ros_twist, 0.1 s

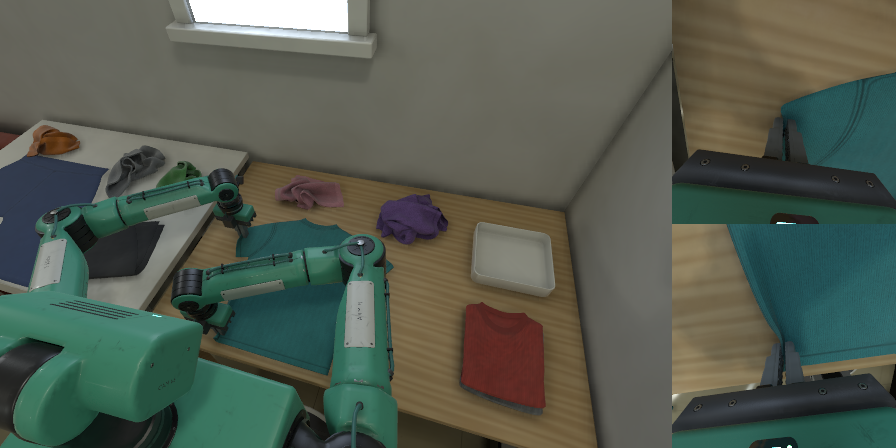R 308 170 14, 0 0 -100, 0 -100 0, 5. L 613 253 14, 0 0 -100, 0 -100 0, 5. Base. Camera 50 -264 871, 60 22 -77, 28 -96 -5

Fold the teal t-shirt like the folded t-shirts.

right_twist: {linear: {x: -0.001, y: -0.005, z: 0.000}, angular: {x: 0.00, y: 0.00, z: 0.00}}
right_gripper: {position: 0.006}
left_twist: {linear: {x: -0.010, y: -0.010, z: 0.000}, angular: {x: 0.00, y: 0.00, z: 0.00}}
left_gripper: {position: 0.007}
cmd_vel: {linear: {x: 0.000, y: 0.000}, angular: {z: 0.00}}
